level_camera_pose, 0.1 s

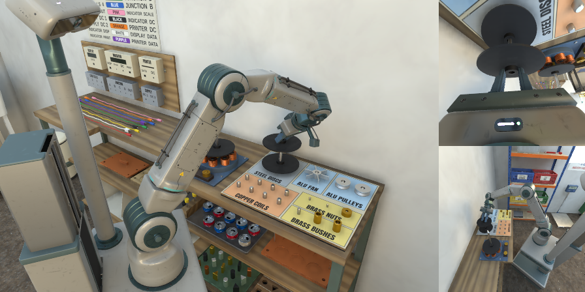R 208 537 993, -32 77 55, -87 -1 -50, 28. Base. Camera 668, -2 49 87, 100 4 0
R552634498468577555413499450028 B500500500

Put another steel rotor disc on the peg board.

R552637498468577556413500450016
